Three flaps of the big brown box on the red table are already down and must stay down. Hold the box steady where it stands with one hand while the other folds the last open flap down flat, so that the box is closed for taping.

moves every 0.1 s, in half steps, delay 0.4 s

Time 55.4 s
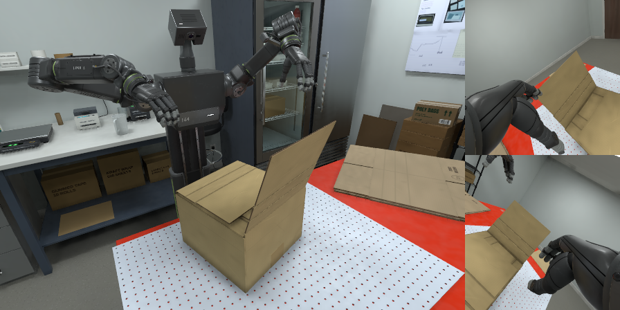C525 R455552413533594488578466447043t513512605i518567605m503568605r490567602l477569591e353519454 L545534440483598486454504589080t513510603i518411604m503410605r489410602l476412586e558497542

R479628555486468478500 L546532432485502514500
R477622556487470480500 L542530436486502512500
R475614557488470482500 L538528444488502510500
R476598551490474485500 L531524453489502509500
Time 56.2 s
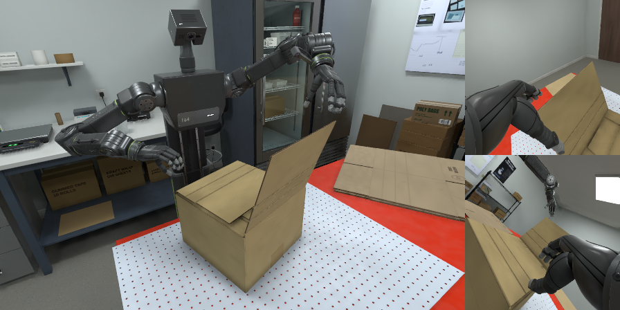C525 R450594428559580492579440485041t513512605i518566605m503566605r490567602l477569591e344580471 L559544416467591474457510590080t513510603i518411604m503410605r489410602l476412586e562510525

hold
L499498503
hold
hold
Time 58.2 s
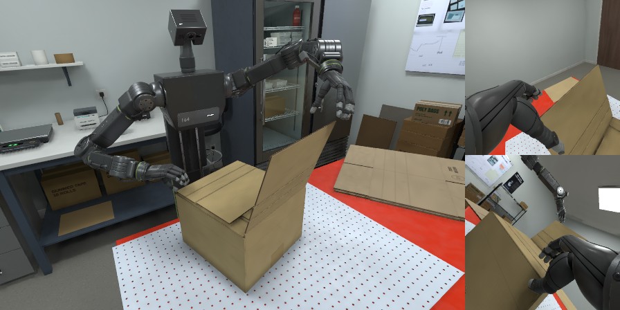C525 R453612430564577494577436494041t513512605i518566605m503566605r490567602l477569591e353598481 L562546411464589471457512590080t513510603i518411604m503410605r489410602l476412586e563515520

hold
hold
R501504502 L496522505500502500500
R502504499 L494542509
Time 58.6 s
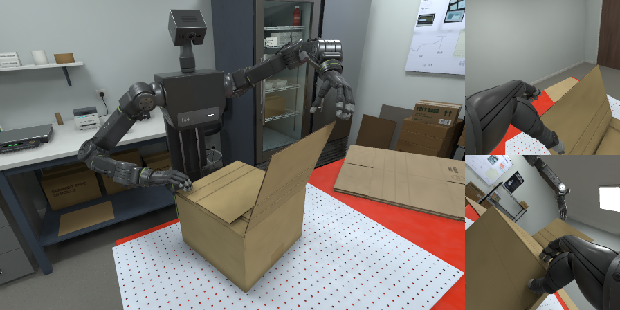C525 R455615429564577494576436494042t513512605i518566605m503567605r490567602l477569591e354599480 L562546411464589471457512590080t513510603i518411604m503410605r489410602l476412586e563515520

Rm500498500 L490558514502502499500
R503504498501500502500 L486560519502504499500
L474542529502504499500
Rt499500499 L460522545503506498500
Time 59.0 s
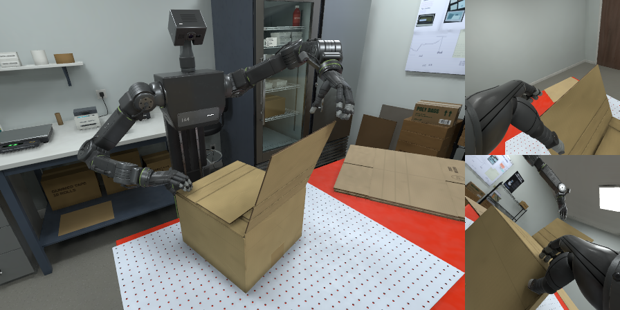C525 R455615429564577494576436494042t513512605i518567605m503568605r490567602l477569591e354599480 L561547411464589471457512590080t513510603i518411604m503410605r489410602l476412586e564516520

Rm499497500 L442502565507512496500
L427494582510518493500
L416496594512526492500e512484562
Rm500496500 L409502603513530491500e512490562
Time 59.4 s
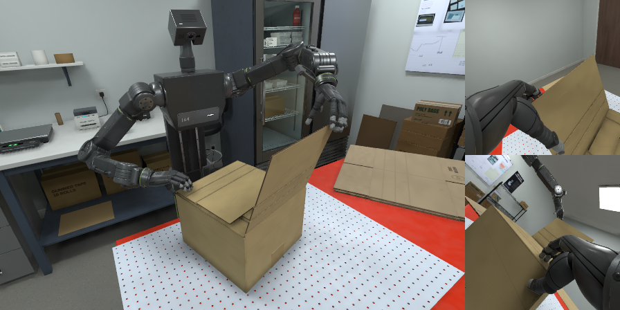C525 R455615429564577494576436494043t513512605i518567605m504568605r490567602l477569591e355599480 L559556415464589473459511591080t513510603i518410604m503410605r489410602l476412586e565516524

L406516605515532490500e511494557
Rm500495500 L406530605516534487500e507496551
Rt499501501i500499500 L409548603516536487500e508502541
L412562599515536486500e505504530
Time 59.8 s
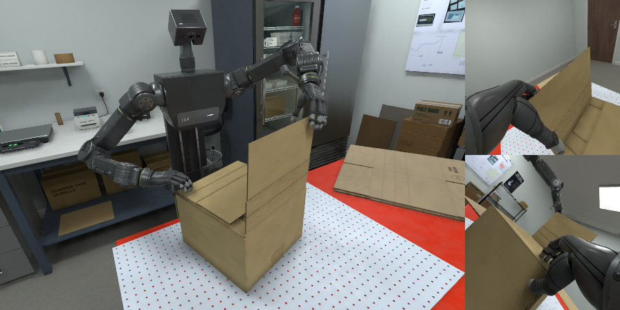C525 R455615429564577494576436494043t513512604i518567605m503568605r490567602l477569591e355599480 L547556428465592480469508595080t513510603i518410604m503410605r489410602l476412586e567513535

L419576592515536486500e507508517
Rm500494499 L426590584513538484500
L435604576513538484500
Ri500498500 L444614568512538482500
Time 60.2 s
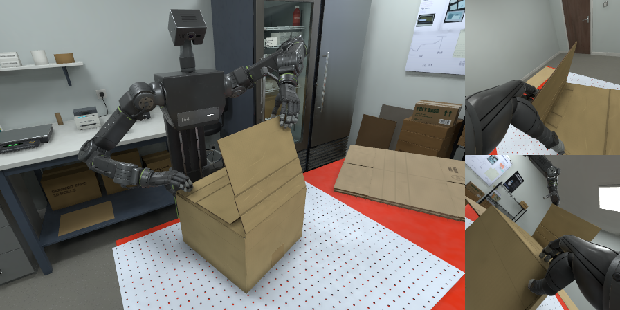C525 R455615429564577494576436494043t513512604i518567605m503568605r490567602l477569591e355599480 L531562446470595494488503599080t513510603i518410604m503410605r489410602l476412586e568512542

Rm501493500 L454618554511536483500
L465614542509532485500
Rm501493499 L477598530506528487500e503528453
L484580520503522491500
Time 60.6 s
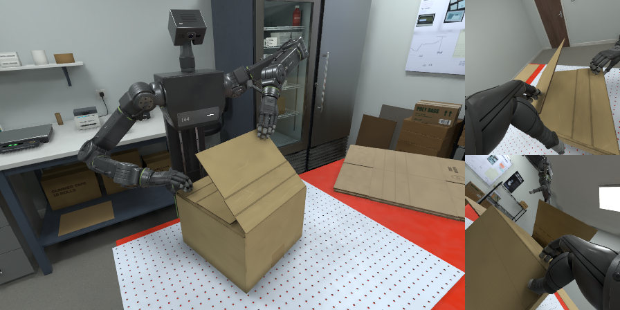C525 R455615429564577494576436494043t513512605i518567605m503568605r490567602l477569591e355599480 L520577459479598506509496600080t513510603i518410604m503410605r489410602l476412586e569514541

Rm500492499 L492560513503516493500
Rm500492499 L496546508501512494500
L499534506501510494500
R499504503t499501499 L499524503
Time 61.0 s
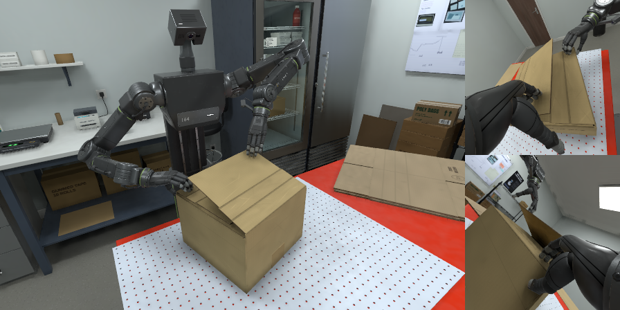C525 R455615429564577494576436494043t513512605i518567605m504568606r490567602l477569591e355599480 L515595466490599513526490596080t513510603i518411604m503410605r489410602l476412586e569518534

Rm500491498 L501518502501504497500
L501514502501504497500
L499512503
L498510501
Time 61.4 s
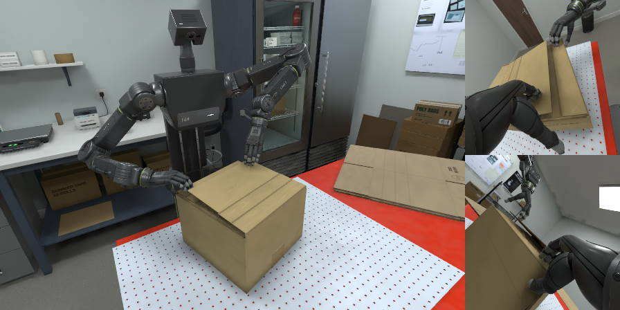C525 R455615429564577494576436494043t513512605i518567605m503568606r490567602l477569591e355599480 L514603467493599515532488594080t513510603i518411604m503410605r489410602l476412586e569520530

L498510501500502500500
L498508501
Rm501491498 L499506503
hold
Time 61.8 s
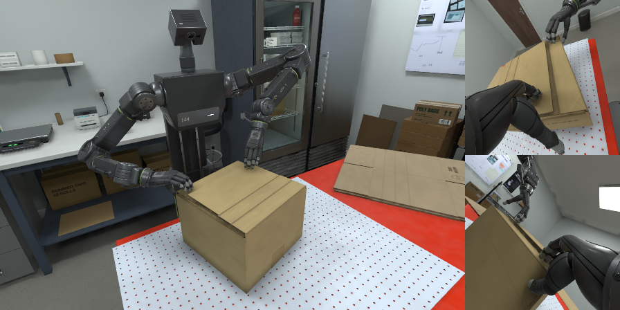C525 R455615429564577494576436494043t512512604i518566605m503567605r490567602l477569591e355599480 L514606468495599516534487593080t513510603i518411604m503410605r489410602l476412586e569521529

hold
R482482512t500499501i500502501m501494499r500503500l500503500 L501472502
R463458520t500492501i500509501m501500500r500509500l500506500e464462514 L505440504
R441430527t500485500i500516500m501511501r500514500l500510499 L511404510e495452554
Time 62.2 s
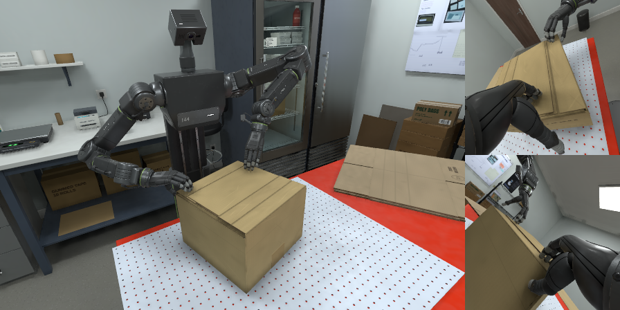C525 R455615429564577494576436494043t512512604i518566605m503567605r490567602l477569591e355599480 L514607467495599515535487593080t513510603i518411604m503410605r489410602l476412586e569522528

R429412530t500482500i500515500m500519502r500514500l500512497 L518386517e498458573
R425406528t500484498i500514498m499520500r500512500l500511495 L531384525e504476586
R429410523i500508498m499516499l500508496 L542390527e508494588
R439422516r500507500l500506497 L545408528
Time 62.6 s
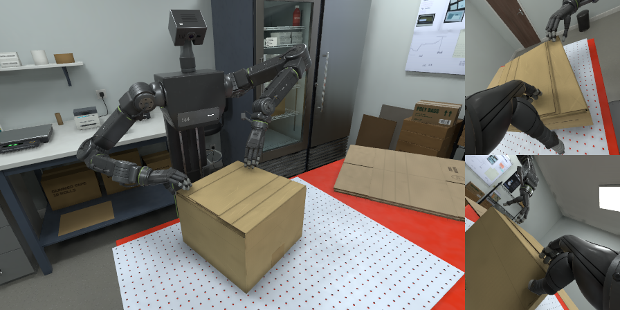C525 R452611430564577494577436494048t512508605i518571606m504564605r489572602l477573591e350595482 L515602467495599516535487593080t513510603i518411604m503410605r489410602l476412586e568517532

R450438511 L540430524
R466460506 L527456516
hold
R492492503i500504499 L503490505
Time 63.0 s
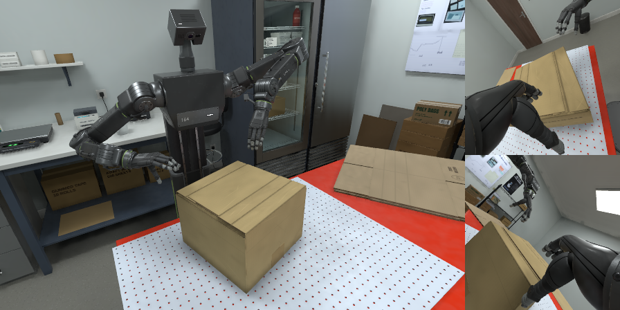C525 R439596434563577494577436494081t512490603i518586605m503587605r489587603l477585588e344588490 L520583471495599515534487593080t513510603i518411604m503410605r489410602l476412586e570514547

hold
hold
hold
hold
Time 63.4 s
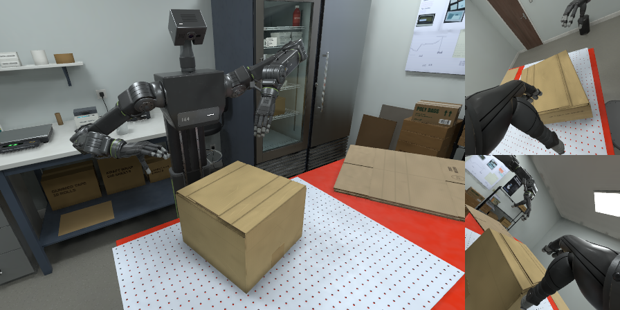C525 R434590435563577494577436494081t512489603i518585605m503590605r489591603l477588586e343588492 L524576473495599515535487593080t513510603i518411604m503410605r489410602l476412586e570515552

hold
hold
hold
hold
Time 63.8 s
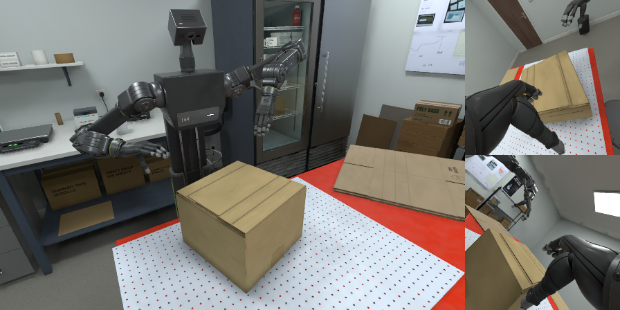C525 R434590435563577494577436494081t512489603i518589604m503590605r489591603l477588586e343588492 L524576473495599516535487593080t513510603i518411604m503410605r489410602l476412586e570515552

hold
hold
hold
hold
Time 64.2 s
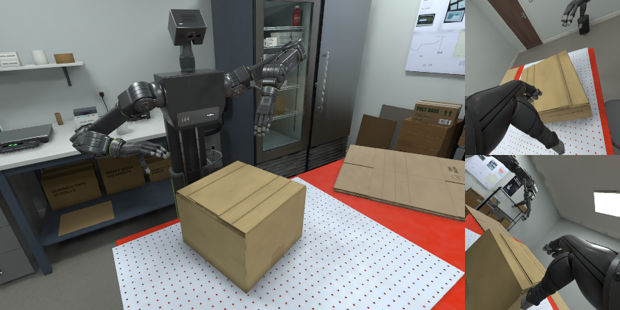C525 R434590435563577494577436494081t512489603i518589604m503590605r489591603l477588586e343588492 L524576473495599516535487593080t513510603i518411604m503410605r489410602l476412586e570515552

hold
hold
hold
hold
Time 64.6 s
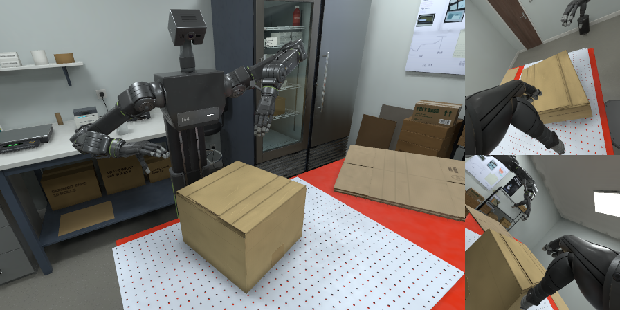C525 R434590435563577494577436494081t512489603i518589604m503590605r489591603l477588586e343588492 L524576473495599516535487593080t513510603i518411604m503410605r489410602l476412586e570515552

done
